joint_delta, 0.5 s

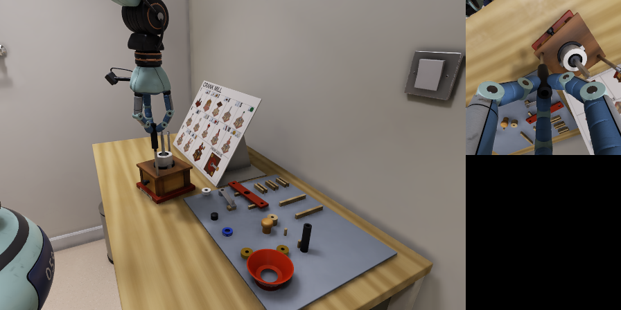R joints -28 12 121 1 42 -7, 347 196 219, -1 5 -100, 84 55 2, 10, tips 0 -12 146, 12 6 147, -11 7 146. Torso joints 317. Base. Camera 210 -494 428, 43 81 -39, 89 -46 3

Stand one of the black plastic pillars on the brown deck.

R500512506500482499490t501514493i478488485m518491489 B500500500
